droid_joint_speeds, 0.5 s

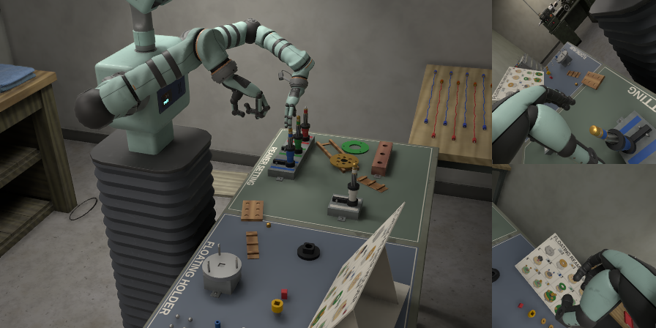R joints 83 90 -50 106 119 -100 70, 457 -333 1392, 0 0 -100, 100 0 0, 14, tips 14 21 91, 14 58 92, 5 36 62. L joints 48 82 -58 107 138 -68 -46, 385 274 1111, 0 0 -100, -5 100 0, 81, tips 13 10 103, 20 -88 105, 5 -89 105. Torso joints 427. Base. Camera 888 -1475 1952, -32 81 -49, 94 35 -3

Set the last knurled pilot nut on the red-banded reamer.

[-0.01, 0.00, 0.00, 0.01, -0.01, 0.01, 0.00, 0.82, 0.000, 0.000, 0.000, 0.000, 0.000, 0.000, 0.000, 0.000, 0.000, 0.13, -0.06, -0.15, 0.23, -0.48, 0.41, 0.60, 0.35, 0.001, -0.040, 0.003, -0.001, 0.032, 0.001, 0.000, 0.038, 0.000, 0.004, 0.000, 0.000, 0.000]
